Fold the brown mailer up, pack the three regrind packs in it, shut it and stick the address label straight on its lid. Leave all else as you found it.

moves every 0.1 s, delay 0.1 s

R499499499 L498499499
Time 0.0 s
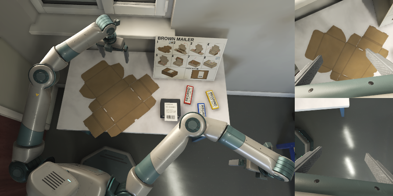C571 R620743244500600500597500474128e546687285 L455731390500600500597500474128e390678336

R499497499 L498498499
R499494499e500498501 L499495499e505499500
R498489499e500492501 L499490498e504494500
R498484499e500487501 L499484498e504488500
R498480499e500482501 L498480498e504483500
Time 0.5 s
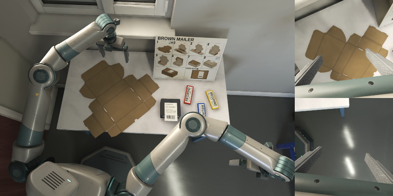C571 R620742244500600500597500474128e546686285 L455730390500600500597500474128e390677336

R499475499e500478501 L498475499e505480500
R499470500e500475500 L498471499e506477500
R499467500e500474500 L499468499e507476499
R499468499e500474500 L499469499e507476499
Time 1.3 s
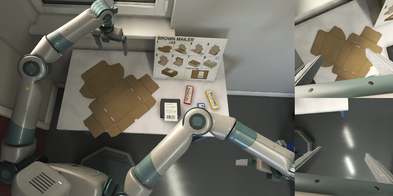C571 R620723244500600500597500474128e546668284 L455711390500600500597500474128e391659335

R499473499e500476501 L498474498e504477501
R499473499e500476501 L499474498e504477500
R499472499e500476501 L499472498e505477500
R499473499e500476501 L498473499e505477500
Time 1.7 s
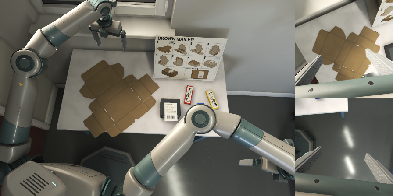C571 R620714244500600500597500474128e546658285 L455702390500600500597500474128e390650335

R498472499e500476501 L498472499e505477500
R498472499e500475501 L498472499e505477500
R498472499e500475501 L498473499e505477501
R499472499e500475501 L498473498e505477501
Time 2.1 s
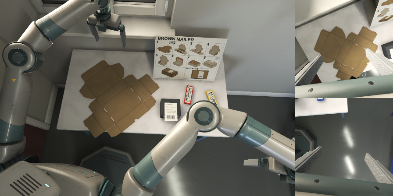C571 R620704244500600500597500474128e546649285 L455692390500600500597500474128e391640335

R499472500e500476501 L498473498e505477500
R499472500e500476501 L498473499e505477500
R498471499e500475501 L498472499e506477500
R498472499e500475501 L498473499e505477500
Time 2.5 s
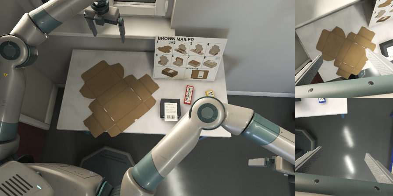C571 R620695244500600500597500474128e546640285 L455683390500600500597500474128e390631335

R498472499e500475501 L498472498e506477500
R499473499e500476501 L498473498e505477500
R499472499e501476501 L498473498e506477500
R499473499e501477501 L498474499e505478500
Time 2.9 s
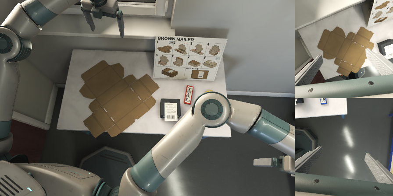C571 R620686244500600500597500474128e546630285 L455673390500600500597500474128e390622335

R498473499e500477501 L498474499e505478500
R498475499e500477501 L498475499e505479501
R498478499e500479502 L498479498e504480502
R498483499e501483502 L498484498e503484502
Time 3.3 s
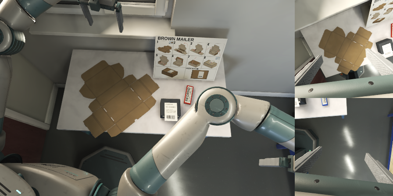C571 R620677244500600500597500474128e546621285 L455665390500600500597500474128e390613335

R498489499 L498489499e504491501
hold
hold
R499497499
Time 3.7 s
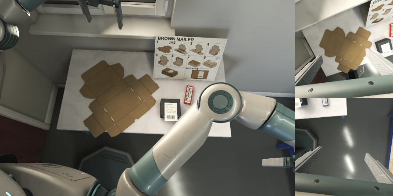C571 R620673244500600500597500474128e546616285 L455660390500600500597500474128e390607336

hold
hold
hold
L498499498 B500499502
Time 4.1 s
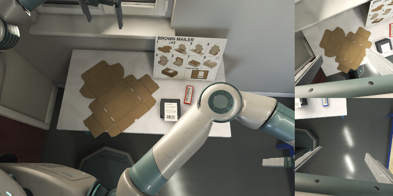C571 R620672244500600500597500474128e546616285 L455660390500600500597500474128e390607336

B499493512
B499484530
B498474547
B498468557
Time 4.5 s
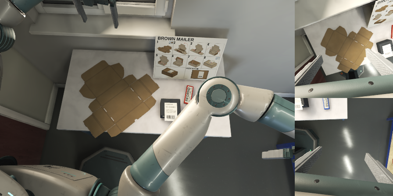C571 R621672254500600500598500479128e546616289 L448660390500600500598500480128e388607334

B498468557
B499473549
B499482534
hold
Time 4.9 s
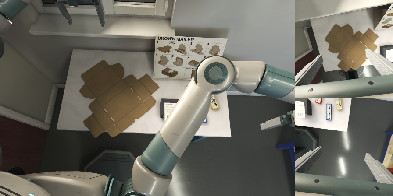C571 R625673282500600500600500495128e545616305 L434660390500600500600500495128e381607324

hold
hold
hold
hold
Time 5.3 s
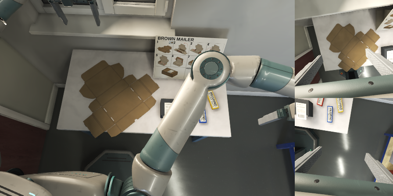C571 R623672284500600500600500496128e543616308 L430660390500600500600500496128e379607323

hold
hold
hold
hold
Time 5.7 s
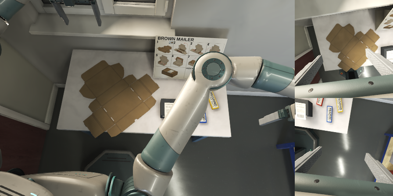C571 R625673284500600500600500496128e544616308 L432660390500600500600500496128e380607323

hold
hold
hold
hold
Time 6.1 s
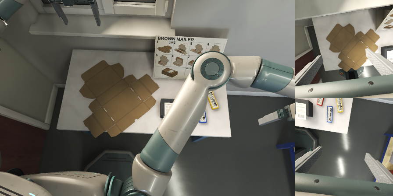C571 R624672284500600500600500496128e544616308 L431660390500600500600500496128e379607323

hold
Le502512506
Le501518508
Le501522510
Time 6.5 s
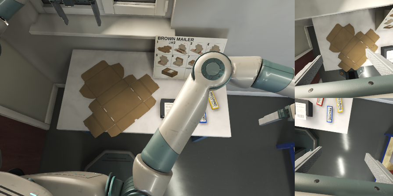C571 R624672284500600500600500496128e544616308 L432660390500600500600500496128e379608323

Le503521509
Le504520508
Le505520508
Le506519507
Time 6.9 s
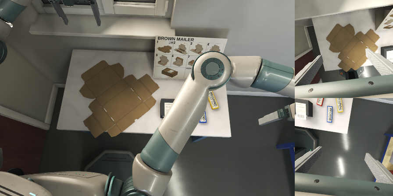C571 R624672284500600500600500496128e544616308 L431660390500600500600500496128e378614326

hold
hold
hold
hold
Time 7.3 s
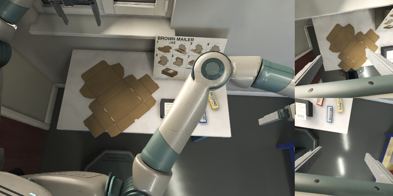C571 R624672284500600500600500496128e544616308 L431660390500600500600500496128e378619328

R515505477496498493460 L496509492500498500460
R534511453492496485460 L494518487500496500460
R557510422483493476460 L492526483500495500460
R571497403475490469460 L492527482500495499460
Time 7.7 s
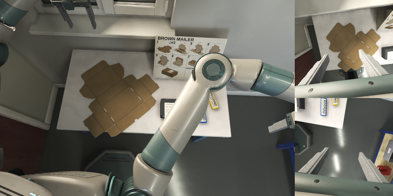C571 R631675275510599494599490499088e545618308 L430664388500600500600500499080e374620328

R574470392465487464460 L492527481500495499460
R568443395460486463460 L492526482500494500460
R548428418461488468460 L493522485500495500461
R530425444465490475484 L494518488499496500500
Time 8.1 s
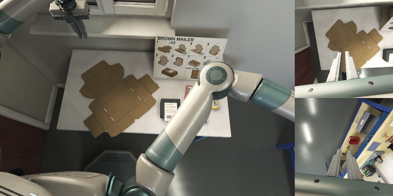C571 R656665240550578463586456525003e552631308 L428674382500600500600500505000e363626330

R518428463469492480500 L495515490499497499500
R514430472470493481500 L495514491
R508429481471494482500 L495513491500497500500
R503427491471494483500 L495512490
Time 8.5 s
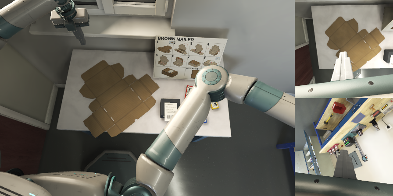C571 R664641227570546446571451550000e553639309 L427680379500600500600500509000e359629330

R498425499471494484500 L496513490500497500500
R494422505470494484500 L495514490500497500500
R485406519463494481500 L494519488500496500500
R475390539455494477500 L493523485500495500500
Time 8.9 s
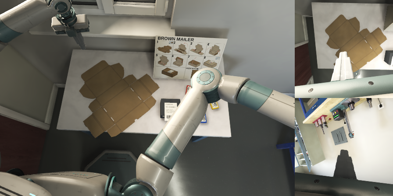C571 R663615226580512441558460571000e552647311 L426685376500600500599500513000e355632330

R462385562450494474500 L493526483500495499500
R451393581449495473500 L492527483500495499500
R442411596451496474500 L492527482500495500500
R436428606453496474500e530578454 L492527482500494500500e487513499
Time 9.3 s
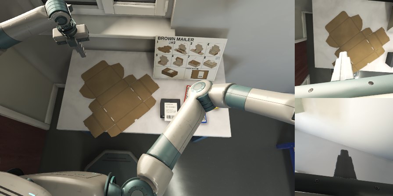C571 R651577248579457456546492589000e554668309 L423694370500600500598500519000e349637330

R430447613456495474500e530567449 L493527481499494500500
R425464617458495474500e531555445 L492527482499494500500
R420482619460495474500e530545443 L492527482500495500500
R417498618462495474500e530533444 L492528483500495500500
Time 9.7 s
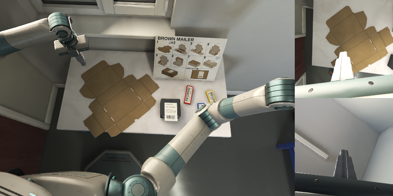C571 R627559287561421491544525586000e564692293 L421704364500600500597500526000e344642330

R416515615464493474500e528525446 L492527483500495499500
R414529611466492474500 L493527483500495499500
R413543604468491475500 L493527482500494500500
R412554598470491475500 L492527482500494500500
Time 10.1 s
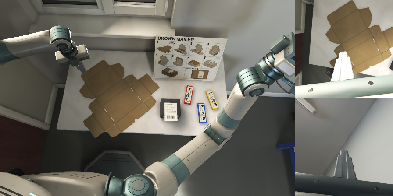C571 R598565327534411531550545574000e574702275 L419714359500600500595499532000e339647329

R411565589471490475500 L492527482499494500500
R411575581472488475500 L492527483500495500500
R411584571473487476500 L492527483500495500500
R412592563474486476500 L493527483500495500500
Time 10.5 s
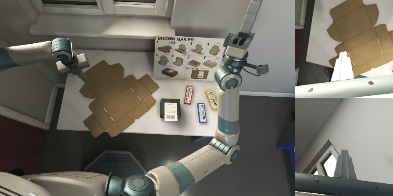C571 R568587358504421561556553564000e581702261 L417724353500600500592500538000e336653328

R413598552476484477500 L493527483500494500500e492514497
R414604542477483478500 L492528483500494500500
R415609531477482478500 L492527482500494500500
R416612521478481479500 L492527483500495499500
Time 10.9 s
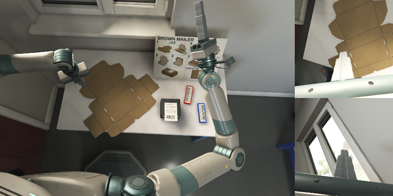C571 R538622376473444578559554560000e584701255 L414734347500600500590500545000e333658327

R418614509478479479500 L493527482500495499500
R419617500479478480500 L492527483500495500500
R422618489479477480500 L492528483500494500500
R425620481479476480500 L493527483500494500500
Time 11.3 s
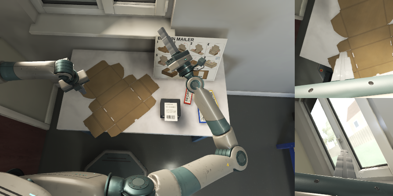C571 R510661379443474578558555560000e586699253 L412743342500600500587500550000e329664325

R430619471479475480500e499491513 L493528483500495500500
R434619462479475479500e497490519 L493527482500495500500
R441619454478474478500e495490523 L492528482500495500500
R448621447477473476500e491493529 L492527483500494500500
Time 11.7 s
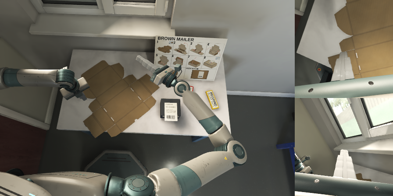C571 R485703369420507560553557563000e585699256 L410753336500600500583500556000e327671323

R460623443476472471500 L492527483500494499500
R474622442476473468500 L493527483500495499500
R494605453479478466500 L494523486500496500500
R511585466483483467500e484490537 L496519490500497500500e499510497
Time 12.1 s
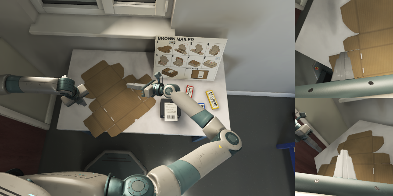C571 R472746350415547525551558564000e581697266 L407763330500600500579500561000e325677321

R523569477487487468500e484489535 L497515493
R528561483488488469500e481492535 L497515493500498500500
R538550494491492468500e481490534 L497515494
R549537507494495466500e482485534 L498515496
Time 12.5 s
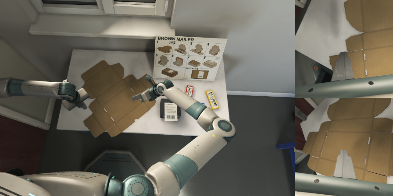C571 R480771342437578502560547564000e576694277 L406769328500600500577500563000e324681320

R558528517497497464500 L498515497
R562522522498498464500 L499516497500499500500
R566510529501500464500 L499521498
R565498534503502466500 L500525499
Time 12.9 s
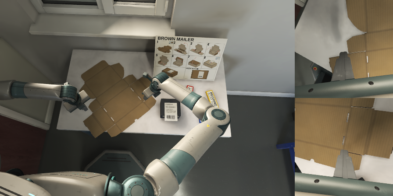C571 R500782348474597496573522565000e570689288 L406775327500600500577500564000e325684319

R547493527504502476500 L499520499
R523494514
hold
hold
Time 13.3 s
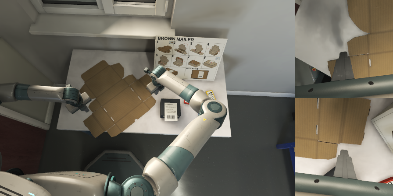C571 R515781356500600500577500564000e566685294 L406781327500600500576500565000e325689318

hold
hold
hold
R498499499
R498499498
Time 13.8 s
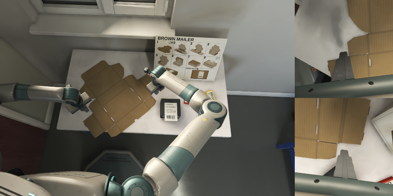C571 R515781356500600500577500564000e566685294 L406781327500600500576500565000e325689318

hold
hold
hold
R498512497 L500511498
R496524495e492512503 L500523497500501500500
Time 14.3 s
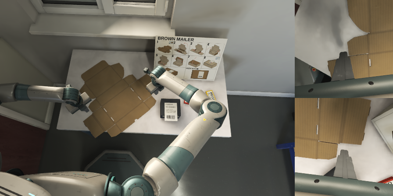C571 R514781356500600500577500564000e566685294 L406781327500600500576500565000e325689318

R496529494e490514504 L500528496
R497524497e491511504 L500523498
R499516499 L499517499
R500512499 L499512499
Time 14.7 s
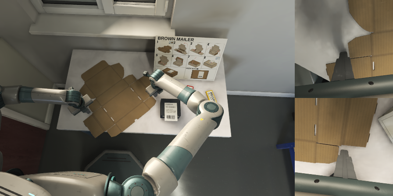C571 R514789355500600500577500564000e564688295 L406789326500600500577500564000e327694316

R500507498 L499507499
hold
hold
R495502496499501500500 L497502499500501500500
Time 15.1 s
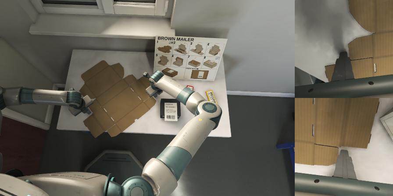C571 R514792355500600501577500564000e563689295 L406792327500600500577500564000e327695316

R490500492500503500500 L494501500500502500500
R484500484500505500500 L488500502500505500500
R478500477500507500500 L480500506500507500500e488491497
R475500470499510500500 L472500510501510500500e483487496
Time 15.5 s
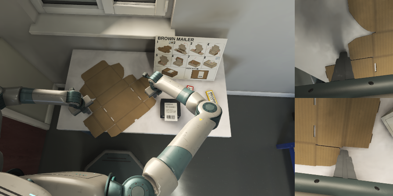C571 R512792354500600501579499562000e564690295 L405792327500600500579500562000e326694316

R472500464499512501500 L467500513501512500500
R471500459500514501500 L465500516500515500500
R470500456500516501500 L464500518500516500500
R467500453499518501500 L465500521500518500500
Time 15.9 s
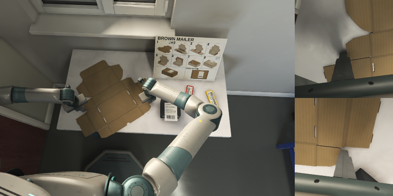C571 R503792343501600501586499551000e564692293 L396792331500600500586500551000e319690314

R464500451499519501500e494514498 L465500523500518501500
R462500450499519501500 L468500524500519500500
R460500451499519501500 L470500524500519500500
R460500453499519500500 L474500523501519500500e494490499
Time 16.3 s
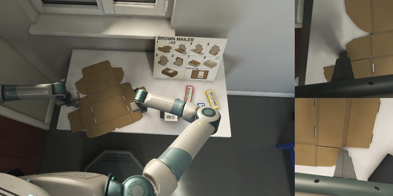C571 R492792326500600501595499531000e564697291 L384792338500600500595500531000e313685311

R461500455499518500500 L478500521501518500500e497490501
R463500460500516500500 L482500519500516500500
R466500464500514501500 L485500518500515500500
R471500471500512500500 L489500514500512500500
